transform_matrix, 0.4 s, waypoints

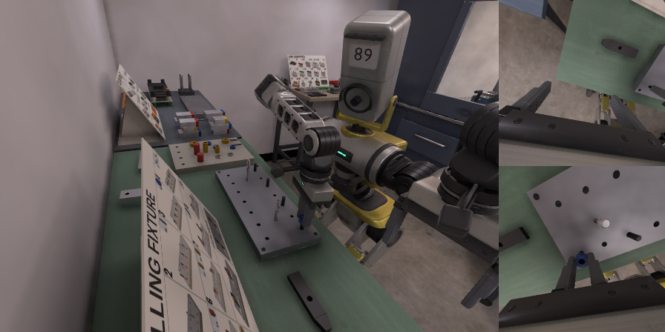R 342 140 41, 0 0 -100, -26 -96 0, 22. L 336 391 154, 0 0 -100, 0 -100 0, 110. Base. Camera 702 474 449, -43 -75 -50, -88 47 6
right matrix: 0.965 -0.263 0.001 0.342 -0.263 -0.965 0.001 0.140 0.000 -0.001 -1.000 0.041; gripper: 0.022
left matrix: 1.000 0.001 0.002 0.336 0.001 -1.000 0.000 0.391 0.002 0.000 -1.000 0.154; gripper: 0.110
base: 0.000 0.000 0.000

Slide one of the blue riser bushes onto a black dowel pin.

right matrix: 0.965 -0.263 0.001 0.342 -0.263 -0.965 0.002 0.140 0.000 -0.002 -1.000 0.017; gripper: 0.009
